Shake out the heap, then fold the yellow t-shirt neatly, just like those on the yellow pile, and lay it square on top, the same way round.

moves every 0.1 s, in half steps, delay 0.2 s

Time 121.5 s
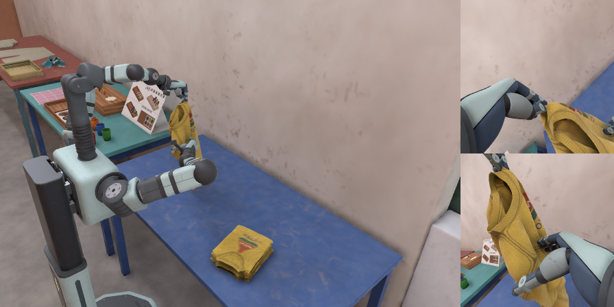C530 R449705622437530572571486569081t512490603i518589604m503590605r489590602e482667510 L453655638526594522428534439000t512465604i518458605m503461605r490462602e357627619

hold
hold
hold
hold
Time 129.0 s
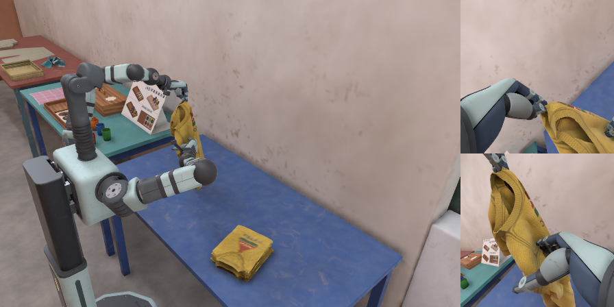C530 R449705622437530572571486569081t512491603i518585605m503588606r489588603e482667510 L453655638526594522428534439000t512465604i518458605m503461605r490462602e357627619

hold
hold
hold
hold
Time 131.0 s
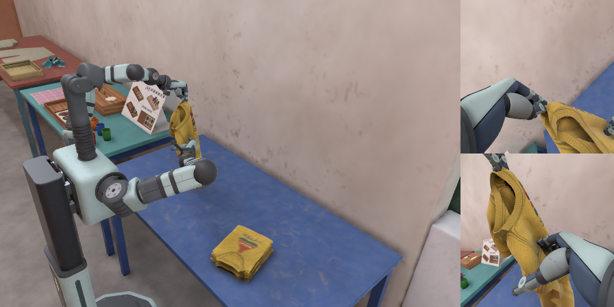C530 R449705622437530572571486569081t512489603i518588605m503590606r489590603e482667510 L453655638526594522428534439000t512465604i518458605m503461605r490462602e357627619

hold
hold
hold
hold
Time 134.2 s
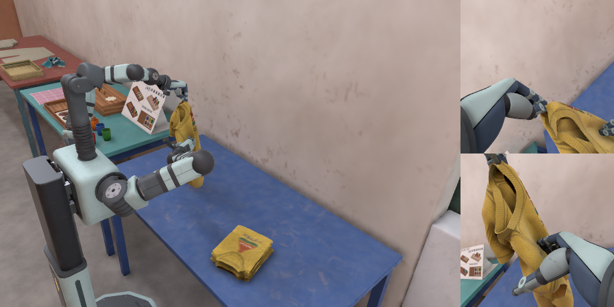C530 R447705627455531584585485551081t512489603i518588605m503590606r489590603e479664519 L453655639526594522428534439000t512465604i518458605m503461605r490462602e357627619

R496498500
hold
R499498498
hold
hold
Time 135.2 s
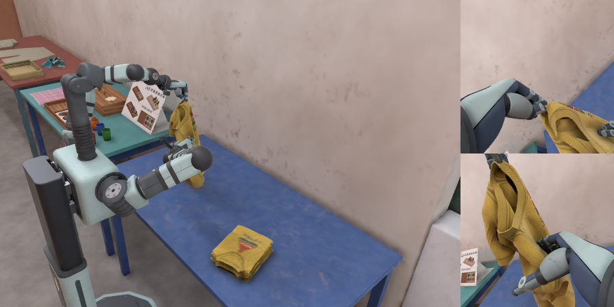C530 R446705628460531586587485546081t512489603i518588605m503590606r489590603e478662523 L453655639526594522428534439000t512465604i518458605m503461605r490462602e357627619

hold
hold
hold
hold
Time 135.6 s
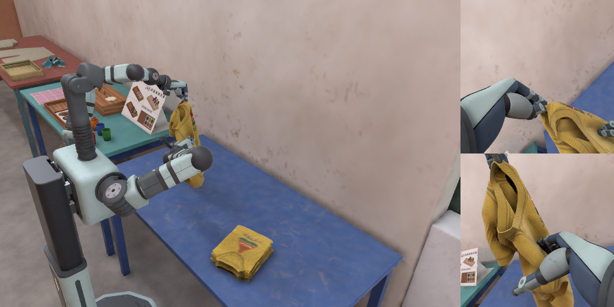C530 R446705628460531586587485546081t512489603i518588605m503590606r489590603e478662523 L453655639526594522428534439000t512465604i518458605m503461605r490462602e357627619

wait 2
Rt500503501i500499500
Rt500508502i500496501m500496500r500496500
Rt500508501i500496500m500495500r500495500
Ri500499499
Rt500503500i500502499m500496500r500496499
Rt500504500m500496500r500496500
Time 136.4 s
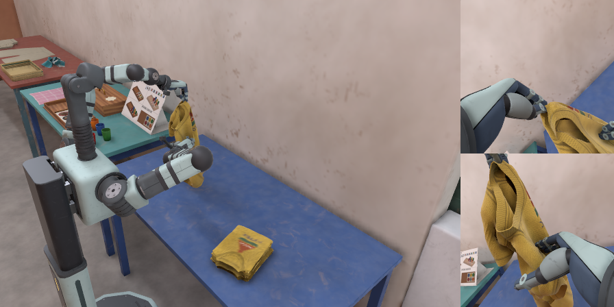C530 R446705628460531586587485546073t512497605i517580607m503586606r489586603e478662523 L453655639526594522428534439000t512465604i518458605m503461605r490462602e357627619

Rt500504500m500496500r500496500
Rt500504500i500508498m500496500r500495500
Rt500504500m500496500
Rt500504500m500495500r500496500
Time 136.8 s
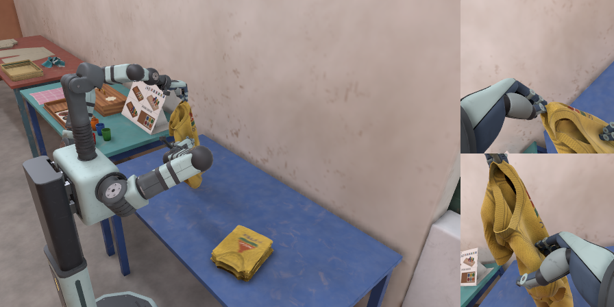C530 R446705628460531586587485546066t513502605i517580607m503581606r489581602e478662523 L453655639526594522428534439000t512465604i518458605m503461605r490462602e357627619

Rt500504500m500495500r500495500
Rt500503500m500495500r500495500
Rt500503500m500495500r500495500
Rt500503500m500495500r500495500
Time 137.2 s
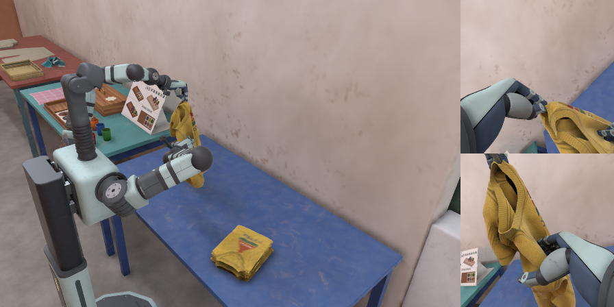C530 R446705628460531586587485546063t513506605i517587605m503575606r490575602e478662523 L453655639526594522428534439000t512465604i518458605m503461605r490462602e357627619

Rt500503500m500495500r500495500
Rt500503500m500495500r500495500
Rt500503500m500495500r500495500
Rt500503500m500495500r500495500
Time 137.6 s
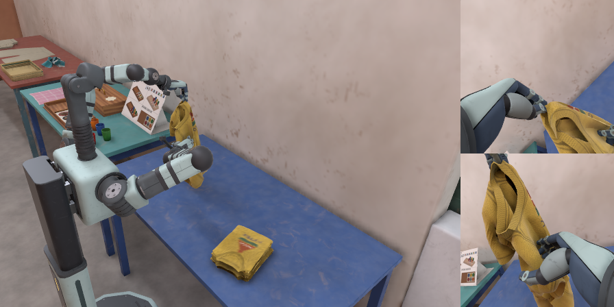C530 R446705628460531586587485546056t513509605i517587605m503569606r490569602e478662523 L453655639526594522428534439000t512465604i518458605m503461605r490462602e357627619

Rt500503500m500494500r500495500
Rt500503500m500494500r500495500
Rt500503500m500494500r500495500
Rt500503500m500494500r500495500
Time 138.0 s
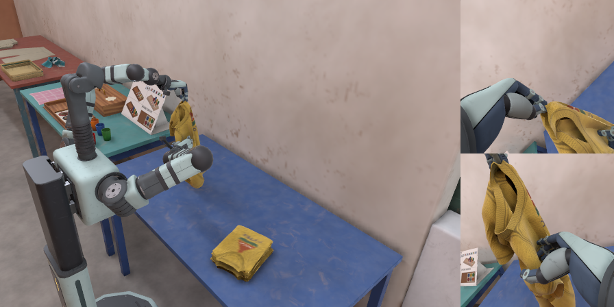C530 R446705628460531586587485546049t513513605i517587605m503562606r490562602e478662523 L453655639526594522428534439000t512465604i518458605m503461605r490462602e357627619

Rt500503500m500494500r500495500
Rt500504500m500494500r500495500
Rt500504500m500494500r500495500
Rt500504500m500494500r500495500
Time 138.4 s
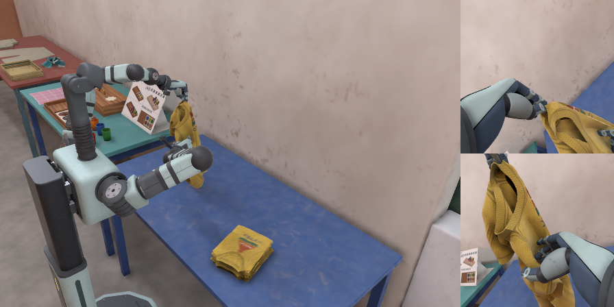C530 R446705628460531586587485546042t513516605i517587605m503555606r490556602e478662523 L453655639526594522428534439000t512465604i518458605m503461605r490462602e357627619

Rt500504500m500494500r500495500
Rt500504500m500494500r500495500
Rt500505500m500494499r500495500
Rt500505500m500494499r500495500
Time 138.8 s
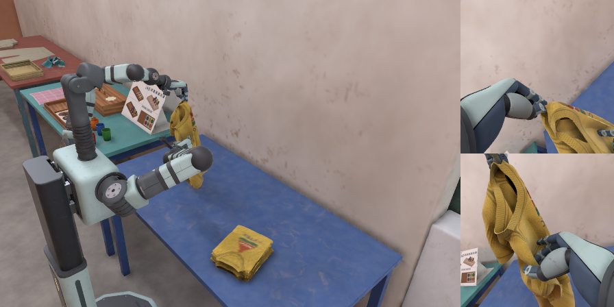C530 R446705628460531586587485546034t513521605i517587605m503548606r490550602e478662523 L453655639526594522428534439000t512465604i518458605m503461605r490462602e357627619

Rt500504500m500494500r500494500
Rt500505500m500495500r500494500
Rt500505500r500494500
Rt500505499
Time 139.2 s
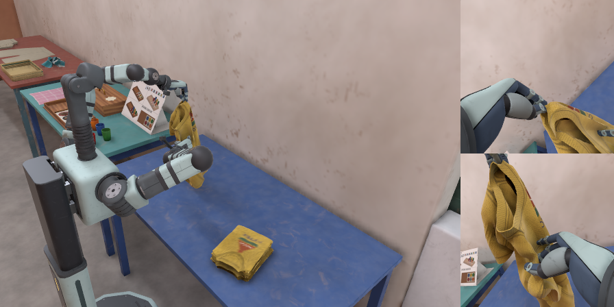C530 R446705628460531586587485546025t513526605i517587605m503541606r490543603e478662523 L453655639526594522428534439000t512465604i518458605m503461605r490462602e357627619

Rt500506499
Rt500506499
hold
Rt499506500
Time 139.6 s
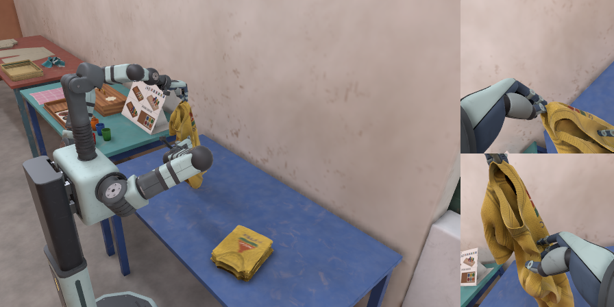C530 R446705628460531586587485546021t513530605i517587605m503540606r490538603e478662523 L453655639526594522428534439000t512465604i518458605m503461605r490462602e357627619

hold
Rt499507499
Rt500509498
Rt501521491i500490502m501491495r500519500
Rt504534481i500480503m502486492
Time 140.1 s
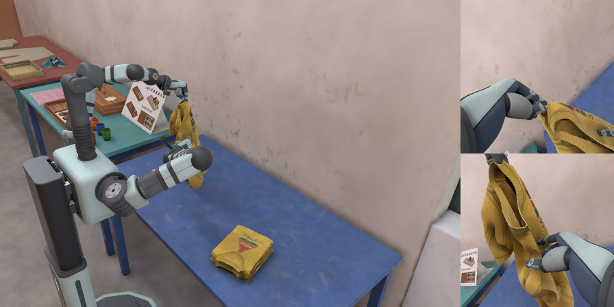C530 R446705628460531586587485546020t513532606i517587605m503542607r490538603e478662523 L453655639526594522428534439000t512465604i518458605m503461605r490462602e357627619

Rt505540472i500474502m503483489r500514499
Rt502527479m503486491
Rt500512490i499487500m501494496
R500500500
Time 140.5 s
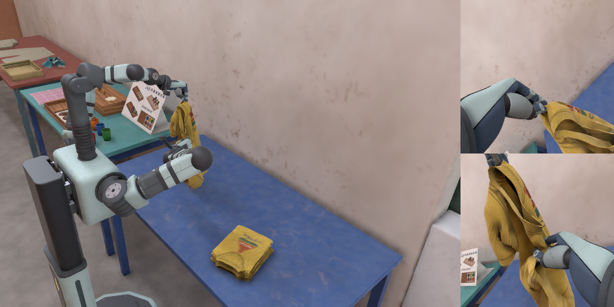C530 R446705628460531586587485546000t517558594i518571608m504533602r489555602e478662523 L453655639526594522428534439000t512465604i518458605m503461605r490462602e357627619

hold
hold
R500498500
hold
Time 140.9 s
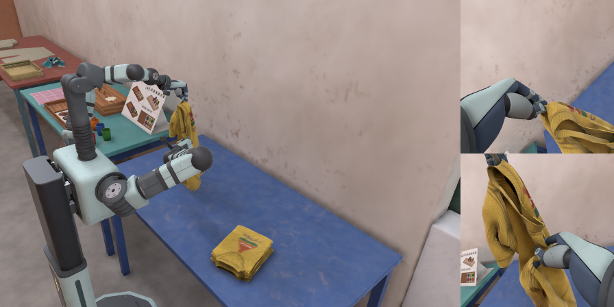C530 R447705628460531586587485546000t517559594i517571608m504531601r489556602e478663523 L453655639526594522428534439000t512465604i518458605m503461605r490462602e357627619

R500498500
R500498500
R502498499
hold
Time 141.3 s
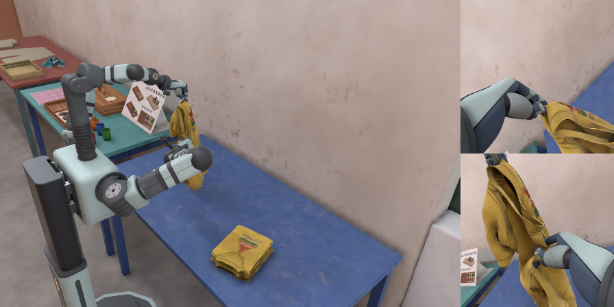C530 R447705629460531586587485546000t517559594i517571608m504531601r489556602e478662523 L453655639526594522428534439000t512465604i518458605m503461605r490462602e357627619

R500498500
R500498500
R500498500
R500498500
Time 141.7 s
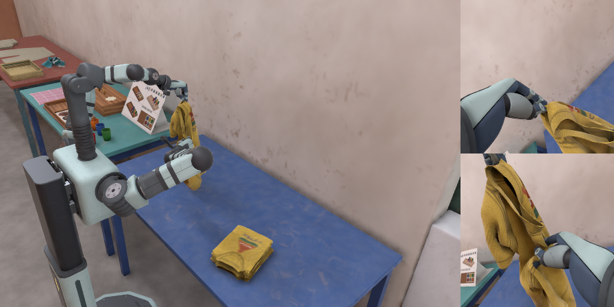C530 R447705629460531586587485546000t517559594i517571608m504531601r489556602e478663523 L453655639526594522428534439000t512465604i518458605m503461605r490462602e357627619

R500498500
R500498500
R502498499
hold
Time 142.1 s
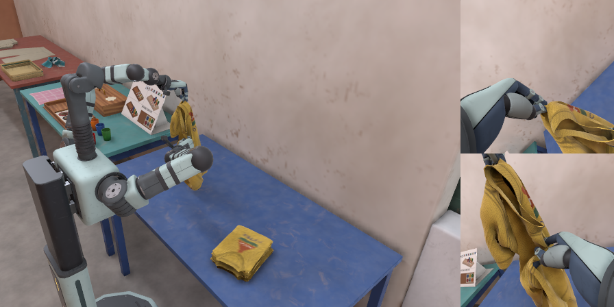C530 R448705629460531586587485546000t517559594i517571608m504531601r489556602e478662523 L453655639526594522428534439000t512465604i518458605m503461605r490462602e357627619

R500498500
R500498500
R500498500
R500498500
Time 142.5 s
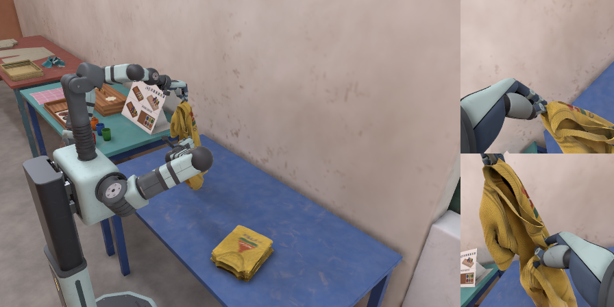C530 R449704629460531586587485546000t517559594i517571608m504531601r489556602e478663523 L453655639526594522428534439000t512465604i518458605m503461605r490462602e357627619

R500498500
R500498500
R502498499
R502498499
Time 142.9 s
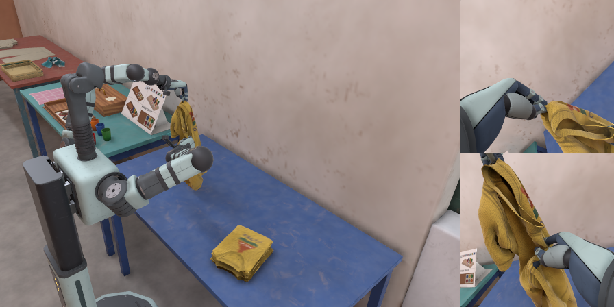C530 R449704630460531586587485546000t517559594i517571608m504531601r489556602e478663523 L453655639526594522428534439000t512465604i518458605m503461605r490462602e357627619

hold
R500498500
hold
hold
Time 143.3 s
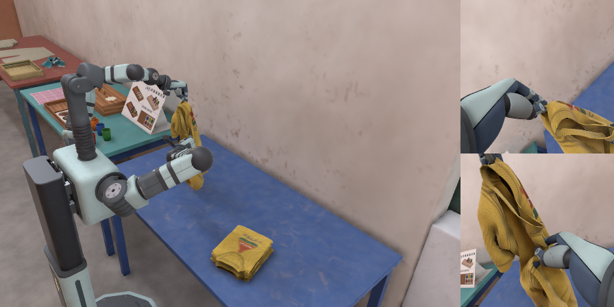C530 R450704630460531586587485546000t517559594i517571608m504531601r489556602e478663522 L453655639526594522428534439000t512465604i518458605m503461605r490462602e357627619

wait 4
R501496497
R504494494497500499500
R505490488496500496500 L494500501499500498500
R507486483495500494500 L492500502
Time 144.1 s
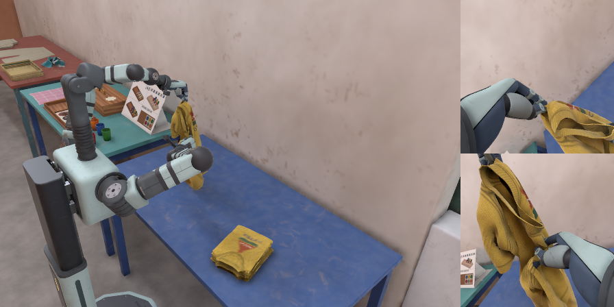C530 R450704630460531586587485546000t517559594i517571608m504531601r489556602e478662522 L453655639526594522428534439000t512465604i518458605m503461605r490462602e357627619

R512482478492500493500 L490500503499500498500
R516478474491498491500 L491500505497500499500
R520474468487498488500 L489500505496502497500
R523472466487498487500 L487502506
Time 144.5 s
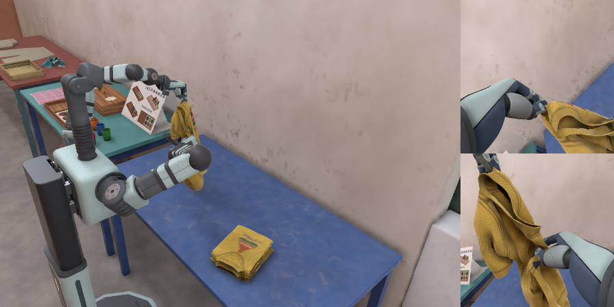C530 R453701626461537584587483547000t517559594i517571608m504531601r489556602e477658518 L452656639527594521429534439000t512465604i518458605m503461605r490462602e356627620

R521468467486498485500 L486502507498502496500
R520466468486498485500 L487502509496502497500
R519464470486498485500 L487502509496502497500
R518466473484498486500 L487502509496500497500
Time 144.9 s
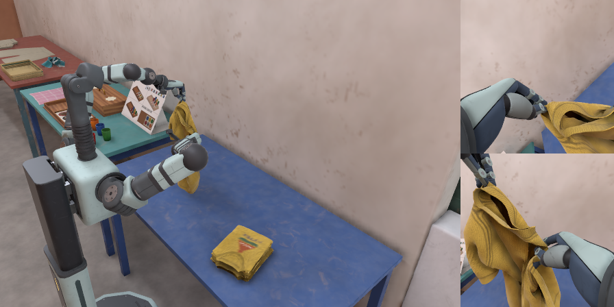C530 R458695619464549579584479551000t517559594i517571608m504531601r489556602e474652507 L450656641529594519429535439000t512465604i518458605m503461605r490462602e353628623

R515466477483498484500 L487502506496500497500
R512464480485498483500 L487502506498502496500
R510464484486500485500 L487502506498502496500
R507464487486502485500 L488502508496502497500
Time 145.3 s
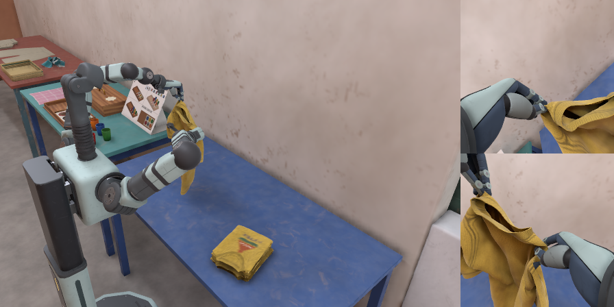C530 R462689613469562572580476555000t517559594i517571608m504531601r489556602e469645500 L448657643531594516429534439000t512465604i518458605m503461605r490462602e350630626

R505464488487502484500 L487504506496502497500
R505462488487502482500e479478497 L487504506496500497500
R505464488485502483500e478478500 L489502505496500497500
R505464488486502485500 L491502505496502497500
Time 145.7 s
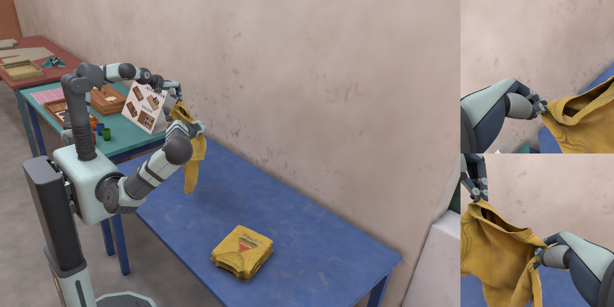C530 R465682611478572566578473556000t517559594i517571608m504531601r489556602e464639497 L445658645533593514429534439000t512465604i518458605m503461605r490462602e346631628

R504464491487502484500 L489504505496502496500
R504462494487502484500e479482506 L489504505496502496500
R502464495487502484500e486488512 L489504505496502497500
R502466495487502484500e484488513 L490504503498502496500i496526484
